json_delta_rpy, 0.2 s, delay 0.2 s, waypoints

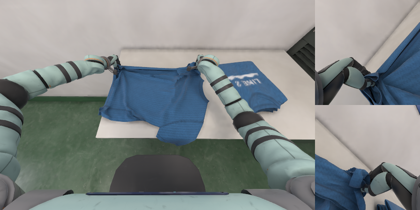R 708 -251 58, 35 -8 -93, 91 -19 36, 0, tips 10 28 105, 18 41 105, 3 41 107. L 706 244 59, 36 -8 -93, -91 18 -37, 0, tips 12 -29 105, 18 -40 105, 4 -41 106. Base. Head 0 50. Camera 156 0 512, 50 0 -86, 0 -100 0

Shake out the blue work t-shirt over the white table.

{"right": {"position": {"x": 13.2, "y": -3.8, "z": -13.6}, "rotation": {"roll": -0.3, "pitch": -0.8, "yaw": 0.0}, "thumb": {"thumb_x": 9.8, "thumb_y": 45.4, "thumb_z": -29.1}, "index": {"index_x": -4.8, "index_y": -28.9, "index_z": -20.3}, "middle": {"middle_x": 2.7, "middle_y": -17.8, "middle_z": -12.5}}, "left": {"position": {"x": 13.9, "y": -2.2, "z": -13.6}, "rotation": {"roll": 0.1, "pitch": -0.6, "yaw": 0.1}, "thumb": {"thumb_x": 7.7, "thumb_y": -45.6, "thumb_z": -30.0}, "index": {"index_x": -4.4, "index_y": 27.8, "index_z": -19.4}, "middle": {"middle_x": 1.4, "middle_y": 17.5, "middle_z": -11.7}}, "base": {"forward": 0.8, "left": 0.0, "turn_left": 0.0}}
